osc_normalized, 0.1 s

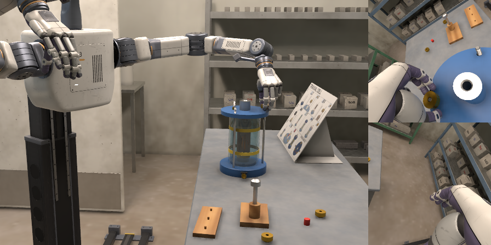R 496 -380 450, 0 0 -100, 100 0 0, 96, tips 15 -12 123, 21 106 124, 4 106 125, -13 107 122, -28 104 102. L 564 456 251, -1 1 -100, -76 65 1, 34, tips 15 -22 125, 24 -71 125, 6 -71 125, -10 -41 62, -21 -39 56. Base. Camera 1386 -1022 577, -61 76 -23, 78 63 0

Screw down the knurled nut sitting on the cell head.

[0.000, 0.000, 0.000, 0.000, 0.000, 0.000, -1.00, 0.000, 0.000, 0.000, 0.000, 0.000, 0.000, 0.000, 0.000, 0.000, 0.000, 0.000, 0.000, 0.000, 0.000, 0.000, -0.002, -0.002, 0.003, 0.002, -0.002, 0.240, 0.29, 0.000, 0.000, 0.000, 0.000, 0.000, 0.000, 0.000, 0.000, 0.000, 0.000, 0.000, 0.000, 0.000, 0.000, 0.000, 0.000, 0.000, 0.000]
